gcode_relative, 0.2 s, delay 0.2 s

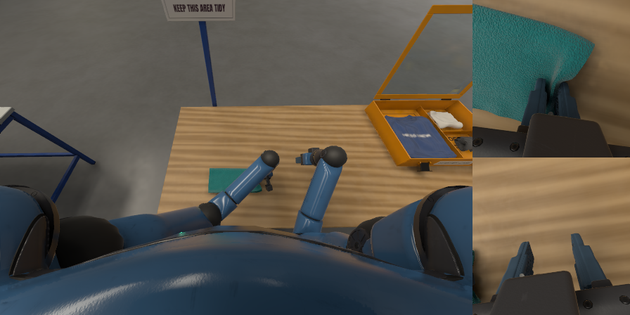R 460 -322 131, 44 1 -90, 2 -100 0, 50. L 403 -103 17, -1 14 -99, 2 -99 -14, 16. Base. Head 0 60. Camera 96 0 788, 50 0 -87, 0 -100 0

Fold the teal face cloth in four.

T2 G91 G1 X-0.2 Y4.0 Z0.6 A-0.1 B-0.2 C-0.1 S5.7
